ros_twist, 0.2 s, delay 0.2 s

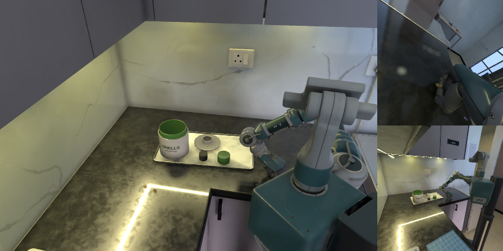R 356 -293 4, -18 -7 -98, -90 -39 19, 0, tips 18 36 106, 20 52 108, 6 44 66, -10 41 59, -22 40 53. Base. Camera -206 459 884, 71 -41 -56, -52 -85 -3

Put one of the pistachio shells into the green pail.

twist: {linear: {x: 0.136, y: 0.097, z: 0.101}, angular: {x: 0.08, y: 0.00, z: 0.69}}
gripper: {position: 0.000}
thumb: {thumb_x: 0.000, thumb_y: 0.000, thumb_z: 0.000}
index: {index_x: 0.000, index_y: 0.000, index_z: 0.000}
middle: {middle_x: 0.000, middle_y: 0.000, middle_z: 0.000}
ring: {ring_x: 0.000, ring_y: 0.004, ring_z: -0.005}
little: {little_x: 0.000, little_y: 0.000, little_z: 0.000}
cmd_vel: {linear: {x: 0.000, y: 0.000}, angular: {z: 0.00}}
